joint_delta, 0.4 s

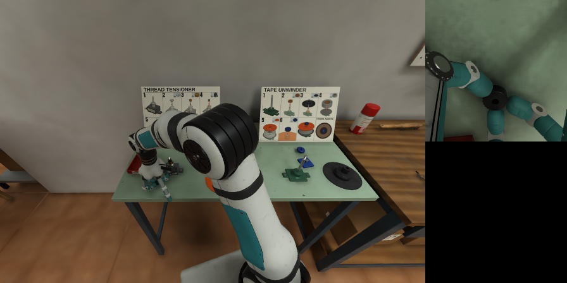R joints -30 24 102 0 54 -65, 523 263 4, 0 0 -100, -8 100 0, 21, tips 0 -20 132, 106 -35 135, 11 15 133, -11 15 132, -105 -34 136. Torso joints 531. Base. Head -17 41. Camera 22 163 645, 72 -22 -66, -30 -96 0

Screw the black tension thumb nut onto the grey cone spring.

R501477489502532495497t500502499i497501503m499498499r501498499l502501501
